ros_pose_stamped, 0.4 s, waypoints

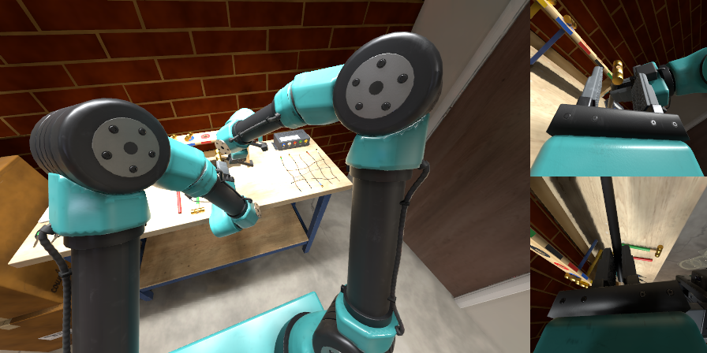R 615 -88 195, 38 20 -90, -92 1 -38, 13. L 547 -18 217, 92 -4 38, -31 -68 67, 48. Camera 48 -27 626, 69 -23 -69, -32 -95 0
right_pose: {position: {x: 0.6149, y: -0.0880, z: 0.1952}, orientation: {x: -0.700, y: 0.680, z: -0.068, w: 0.207}}
right_gripper: {position: 0.0131}
left_pose: {position: {x: 0.5473, y: -0.0177, z: 0.2171}, orientation: {x: 0.517, y: 0.207, z: 0.756, w: 0.344}}
left_gripper: {position: 0.0476}

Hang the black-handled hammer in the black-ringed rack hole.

right_pose: {position: {x: 0.6140, y: -0.0837, z: 0.1985}, orientation: {x: -0.687, y: 0.692, z: -0.064, w: 0.211}}
right_gripper: {position: 0.0000}
left_pose: {position: {x: 0.5471, y: -0.0178, z: 0.2172}, orientation: {x: 0.517, y: 0.207, z: 0.756, w: 0.344}}
